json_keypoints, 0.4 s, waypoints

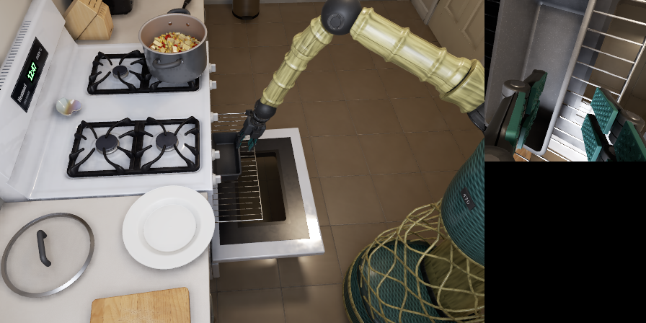R 756 -556 361, 34 0 -94, -94 -1 -34, 49. Camera 866 452 1628, -6 -58 -81, -100 7 2
{"arm": {"points": [716.1, -555.8, 474.5, 788.8, -555.4, 373.0, 723.9, -555.9, 349.9]}}

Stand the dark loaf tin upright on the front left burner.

{"arm": {"points": [725.8, -556.3, 449.4, 795.7, -555.9, 346.9, 736.5, -556.3, 325.8]}}
